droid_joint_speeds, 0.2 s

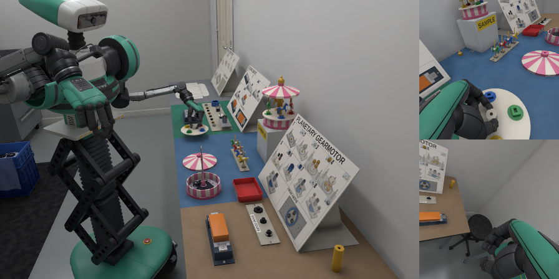R joints 128 77 -103 101 -99 79 -147, 501 -399 1211, -1 -1 -100, 99 -17 -1, 13, tips 15 33 124, 24 61 126, 6 61 125, -10 40 66, -21 39 60. L joints -33 15 50 115 74 -74 -23, 253 433 861, 4 -42 -91, -100 -9 0, 6, tips 15 -33 124, 16 -64 125, 7 -44 64, -9 -41 57, -21 -41 52. Torso joints 322. Base. Camera 1063 -892 1512, -43 79 -43, 89 46 -4

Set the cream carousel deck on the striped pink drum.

[0.00, 0.00, 0.00, 0.00, 0.00, 0.00, 0.00, 0.87, 0.000, 0.000, 0.000, 0.000, 0.000, 0.000, 0.000, 0.000, 0.000, 0.000, 0.000, 0.000, 0.000, 0.000, 0.000, 0.20, 0.30, -0.08, 0.40, -0.15, -0.18, 0.76, 1.00, 0.000, 0.000, 0.000, 0.000, 0.000, 0.000, 0.000, -0.005, -0.004, 0.000, 0.000, 0.000, -0.002, -0.005, -0.004, 0.000, 0.000, 0.000, 0.00]
